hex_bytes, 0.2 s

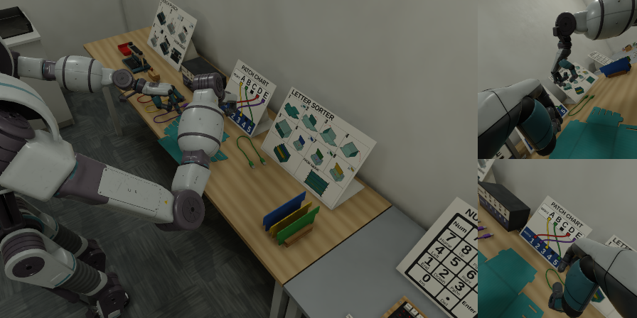R -57 880 1116, -5 100 0, 64 3 77, 13, tips 24 35 133, 26 82 135, 8 55 92. L -258 905 1206, 54 84 -9, -84 54 4, 0, tips 30 -54 100, 26 -60 154, 8 -55 93. Base. Camera 1052, 0 70 71, 100 0 0

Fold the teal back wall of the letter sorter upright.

9668ED99187F7A472EE398008008008008008008008008008588279B27FE7D5889FFF800800800800800800800800800800800800
